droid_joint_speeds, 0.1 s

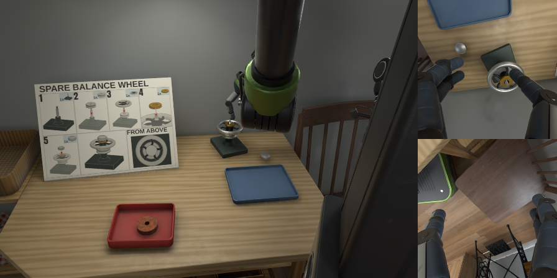R joints -20 38 40 14 -116 22, 565 -21 120, 0 0 -100, 100 0 0, 126, tips 0 -75 146, 12 74 147, -12 74 147. L joints 9 17 82 -41 -100 -91, 550 365 166, 1 0 -100, -24 97 0, 69, tips 0 43 145, 12 -43 147, -12 -43 147. Torso joints 721. Base. Camera -332 151 640, 79 31 -53, 37 -93 2

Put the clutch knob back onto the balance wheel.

[0.00, -0.01, 0.02, 0.00, -0.01, 0.00, 0.00, 0.000, 0.000, 0.000, 0.000, 0.000, 0.000, 0.000, 0.000, 0.000, -0.30, 0.15, -0.64, 0.05, 0.27, 0.44, 0.62, 0.000, -0.024, 0.000, 0.000, 0.033, 0.000, 0.000, 0.035, 0.000, 0.000, 0.000, 0.000, 0.00]
